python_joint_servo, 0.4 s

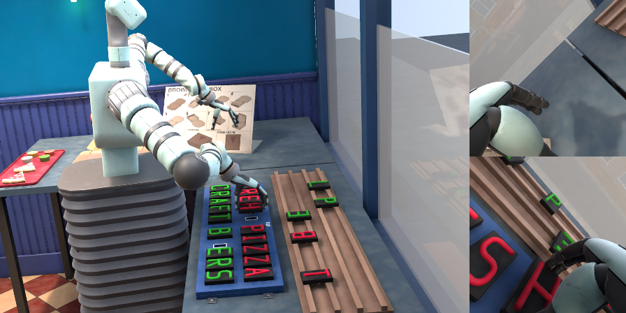R joints 33 60 -65 133 42 -99 120, 356 -204 59, 0 0 -100, 99 -15 0, 67, tips 12 0 105, 17 79 105, 4 80 105. L joints 31 109 -59 126 53 -33 74, 377 420 157, 1 0 -100, -100 0 -1, 81, tips 13 9 104, 18 -87 105, 3 -89 105. Torso joints 308. Base. Camera 96 -1841 743, 13 94 -30, 98 -16 -8
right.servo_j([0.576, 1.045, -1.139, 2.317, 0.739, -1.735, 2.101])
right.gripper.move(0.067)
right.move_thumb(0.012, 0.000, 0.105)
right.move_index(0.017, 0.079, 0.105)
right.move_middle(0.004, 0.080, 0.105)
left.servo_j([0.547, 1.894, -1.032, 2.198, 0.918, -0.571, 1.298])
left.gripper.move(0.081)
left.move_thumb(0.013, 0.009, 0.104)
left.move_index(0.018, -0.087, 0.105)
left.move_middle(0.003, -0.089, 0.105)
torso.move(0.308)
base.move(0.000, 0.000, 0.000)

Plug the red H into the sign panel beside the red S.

right.servo_j([0.554, 1.023, -1.160, 2.267, 0.677, -1.685, 2.083])
right.gripper.move(0.053)
right.move_thumb(0.015, 0.043, 0.098)
right.move_index(0.017, 0.048, 0.102)
right.move_middle(0.004, 0.066, 0.105)
left.move_index(0.018, -0.088, 0.105)
left.move_middle(0.004, -0.089, 0.105)
base.move(0.000, 0.000, 0.001)
